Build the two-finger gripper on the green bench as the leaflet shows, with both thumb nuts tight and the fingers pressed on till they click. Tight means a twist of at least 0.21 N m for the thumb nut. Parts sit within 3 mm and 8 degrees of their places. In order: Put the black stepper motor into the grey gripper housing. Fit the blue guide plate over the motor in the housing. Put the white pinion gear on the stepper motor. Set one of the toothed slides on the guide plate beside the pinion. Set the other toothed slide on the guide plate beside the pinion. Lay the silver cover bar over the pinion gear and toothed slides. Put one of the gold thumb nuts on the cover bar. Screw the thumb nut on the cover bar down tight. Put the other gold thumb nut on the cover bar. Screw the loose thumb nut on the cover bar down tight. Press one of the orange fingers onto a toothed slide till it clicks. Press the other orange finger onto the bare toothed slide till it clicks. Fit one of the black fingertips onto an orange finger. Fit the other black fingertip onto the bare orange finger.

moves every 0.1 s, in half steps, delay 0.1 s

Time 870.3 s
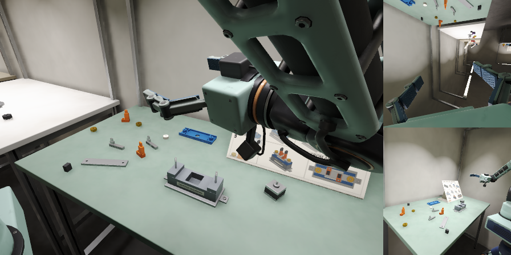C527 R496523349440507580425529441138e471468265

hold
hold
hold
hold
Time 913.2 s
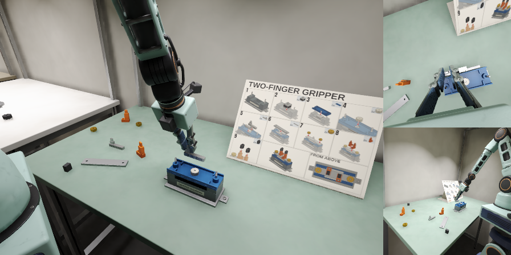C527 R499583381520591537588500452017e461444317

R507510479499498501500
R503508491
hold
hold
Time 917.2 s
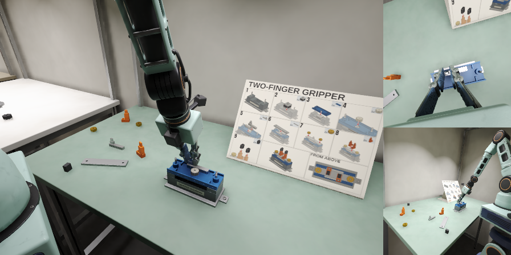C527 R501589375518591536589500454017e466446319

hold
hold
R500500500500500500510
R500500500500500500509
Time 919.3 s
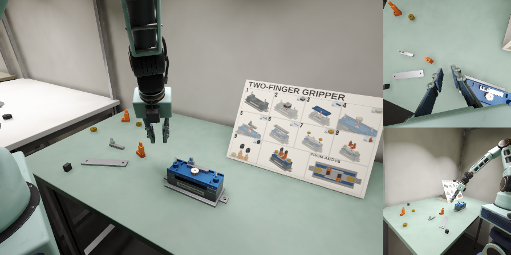C527 R473582394496592540599500512026e480454304

R439506541500464500500
R440506539500464500500e544546529
R440508539501464501500e545550534
R441510538501464501500
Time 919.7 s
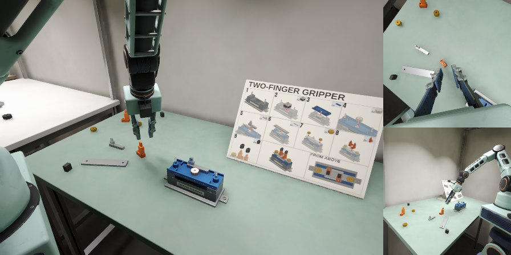C527 R460583403485592537592499538029e489462310

R440510539500462500500
R440510539500464500500
R440510539500464500500
R439512538500464500500
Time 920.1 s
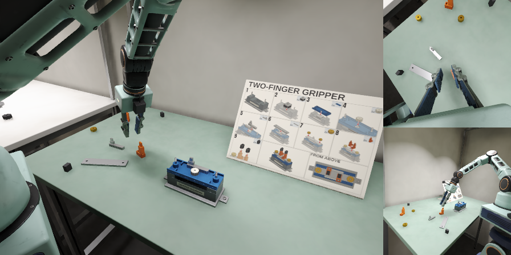C527 R447586411475592531578500562029e496472321

R440516537500464500500
R443520537501464501500e510560559
R444522535501464501500e506564561
R450526532500466500500e498558559
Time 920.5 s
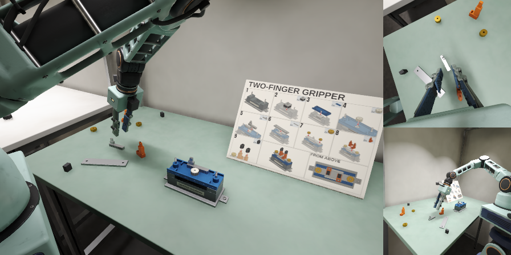C527 R434589419467592523558500582029e498484334

R455528526501470499500
R469526518503480500500
R483520509501490501500
R494510503
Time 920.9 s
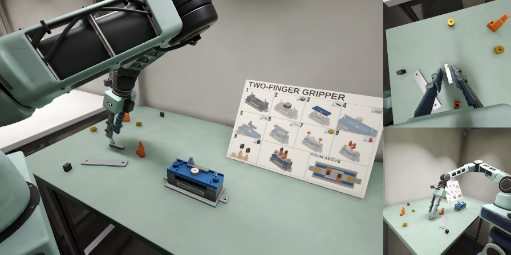C527 R425595424463592517541500591029e497495346

hold
R500500500
hold
hold
hold
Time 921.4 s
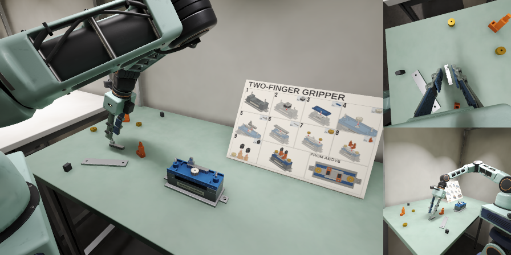C527 R425596425463591517541500591029e497496347

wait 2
R494514503
R489528503
R487534505
R489530506
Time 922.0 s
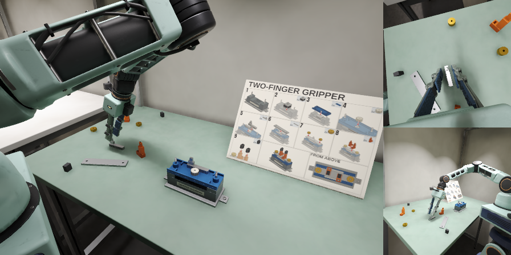C527 R424599425463591517541500591029e496497348

R490520504
R496514502
R499506501
hold
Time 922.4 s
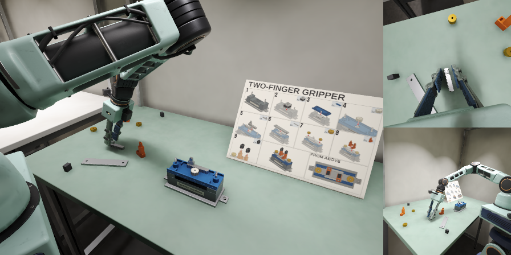C527 R422604426463591517541500591029e495499351

hold
R500500500500500500471
hold
hold
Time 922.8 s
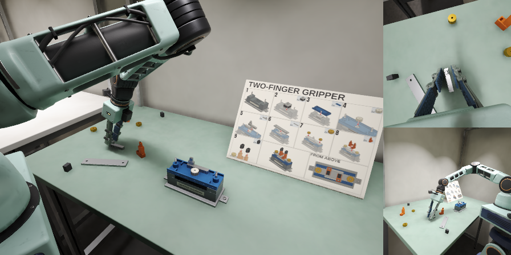C527 R422604426463591517541500591017e495499352

hold
hold
hold
hold
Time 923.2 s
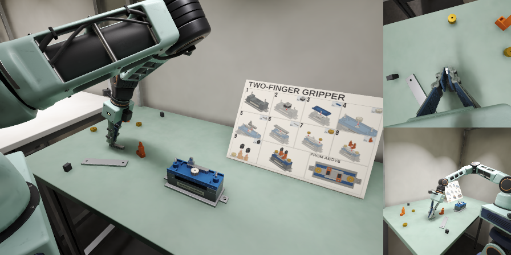C527 R422604426463591517541500591007e495500351

hold
R501484499500504500500
R503468497500512500500e498472487
R510460493499524499500e497452477
R519462485499534499500e491436469
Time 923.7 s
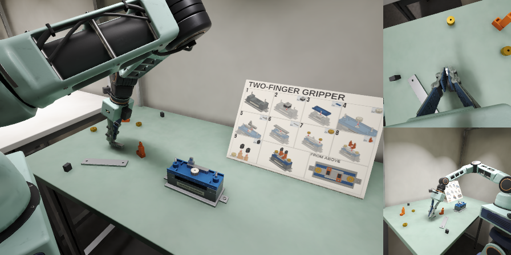C527 R422601426464591519545500589007e495496350

R528464482500538500500
R529468478500538500500
R533474477500536500500
R535476475500536500500
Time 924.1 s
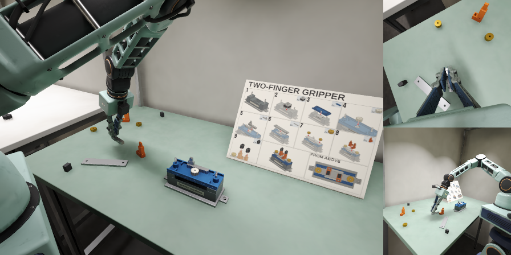C527 R427593422470591527567499574007e492482343

R535478475499536501500
R536480474497538500500
R536482474499538499500e454438473
R536482474499536499500
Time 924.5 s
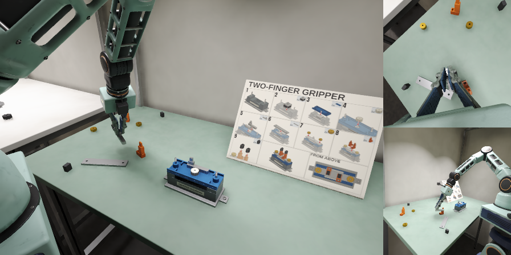C527 R435588416479591534585500552007e484467335

R538484472499536499500
R538486472500538500500
R536484471500538500500
R536484471499538499500
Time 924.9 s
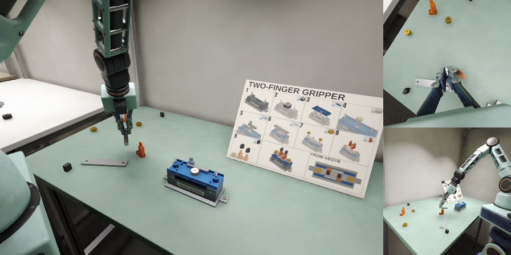C527 R443585410489591539596500527007e472454330

R538486472499538499500
R538488472499538499500
R539488471499538499500
R538488472500536500500
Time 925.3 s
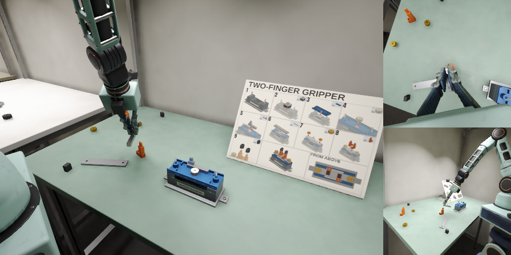C527 R453581403502592540600500494007e455444325

R539488471500538500500e460482487
R538490470499538499500e469486487
R538490472499538499500e474488486
R538490472500536500500e480490486
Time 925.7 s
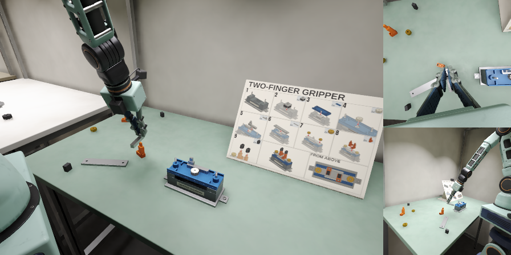C527 R461579397514592537594500466007e448441322

R538488470500538500500e481492485
R538488470499538499500e486492486
R538488472499538499500e487494488
R538488472500538500500e488494489
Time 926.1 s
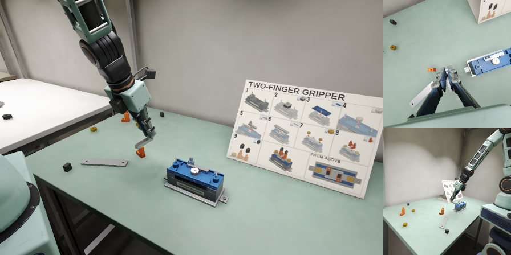C527 R468577391522592533583500444007e445439320

R539488471500536500500e491496489
R539488468500538500500e493496490
R538490470500538500500
R538490470500538497500
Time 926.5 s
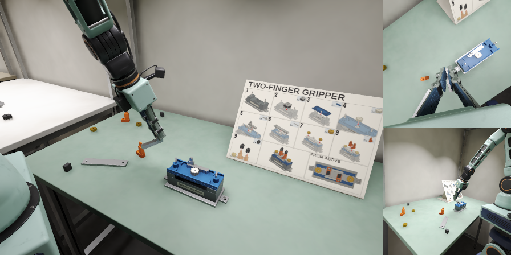C527 R477574385530592525564500423007e443438318

R538492472499536499500
R538492472500538500500
R540494469500538500500
R539494468500538500500
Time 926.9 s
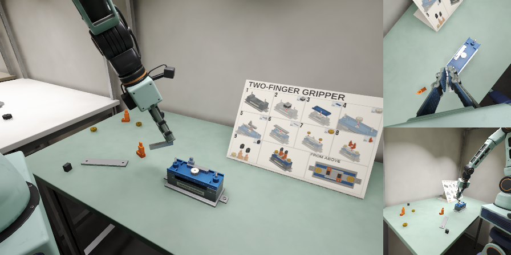C527 R485572379537592516539500408007e443438317

R538498470499536499500
R538500470500538497500
R536504471501538499500
R536506471500536500500
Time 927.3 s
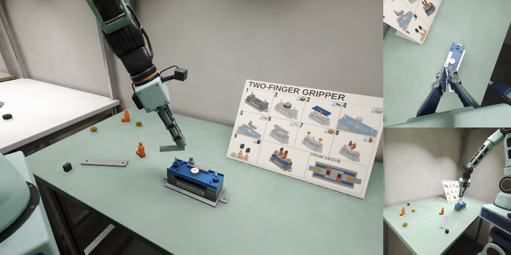C527 R495572371540591503508500400007e446439319

R536510471500536500500
R535516472500538500500
R532524475499538499500
R525532480499536499500
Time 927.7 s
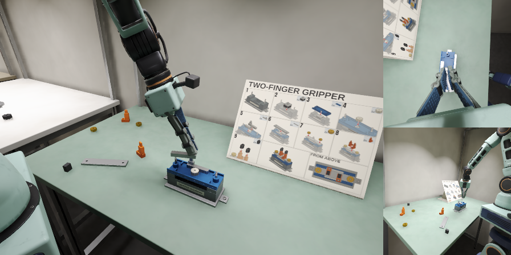C527 R502574366539592493482500402007e451441321

R518536484501534499500e542524526
R510536490501530499500
R506530494500520500500
R503520500500510500500
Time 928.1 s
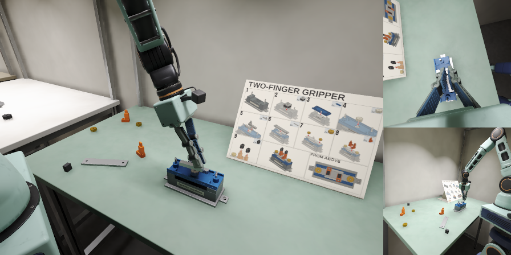C527 R506582362536592483458500409007e460446327

R499510499500506500500
hold
hold
hold
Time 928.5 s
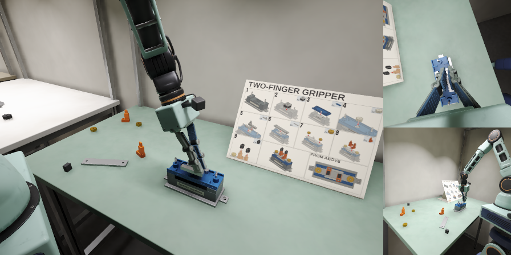C527 R506585362536591481453500412007e462448330

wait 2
R500504500501498501500
R500510500
R500516500
R499516501
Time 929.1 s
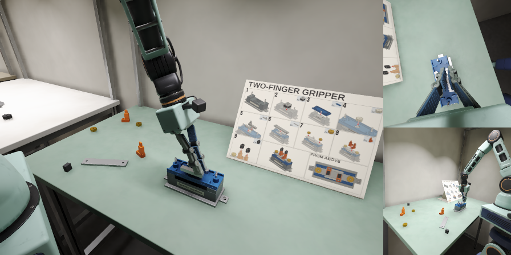C527 R506587362535592482453500412007e462449330

R500514500
R500514500
hold
hold
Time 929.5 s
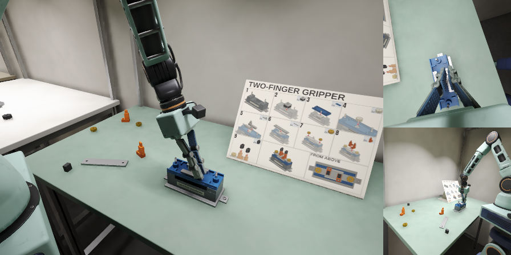C527 R506590362535592482453500412007e464450332

hold
R500502500500500500510
hold
hold
hold
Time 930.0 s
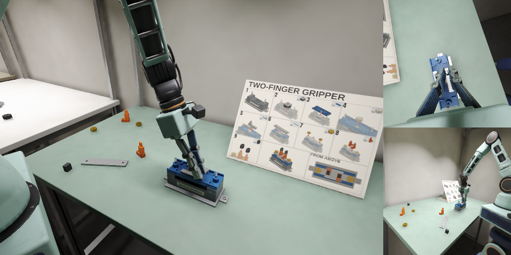C527 R506590362535592481453500411017e464451333

hold
hold
R500480500
R494462500500498500504
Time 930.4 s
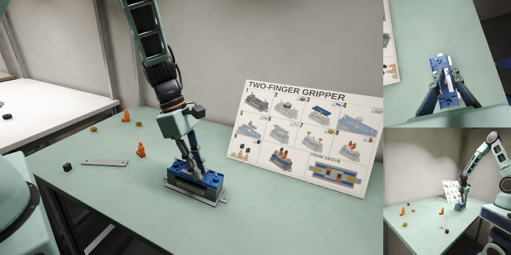C527 R506590362535592481453500412017e464451333

R470458502503494503500
R439468506504492507514
R414488509504490510500
R396508511505486513513
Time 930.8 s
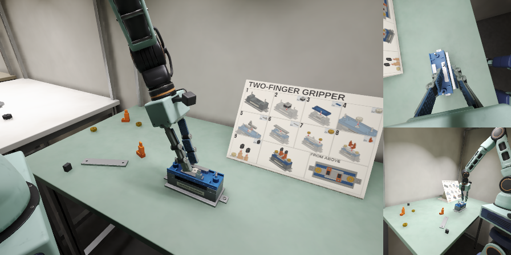C527 R497582363533593485457501409031e457445326

R391520515505484515500
R393522519505486515513
R393522525505486515500
R395522532503486514506e499506518
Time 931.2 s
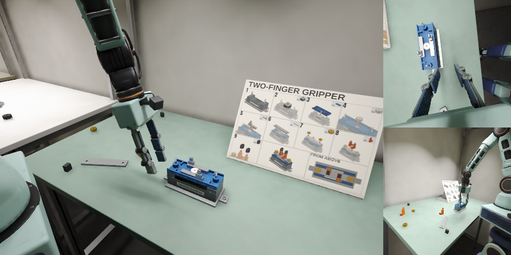C527 R474585366525596492468501405050e450442326

R395524540503484514500
R402522547505484515500
R406522557503486517500
R409522563503486517500
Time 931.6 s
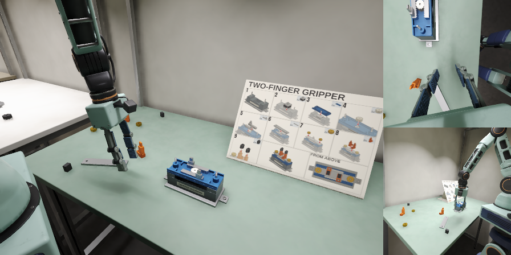C527 R451590375516599497479500402052e449445332

R411522570503484517500e517532555
R418522571503486514500e518536556
R425524567503488514500e515540556
R438524556502488513500e511538549
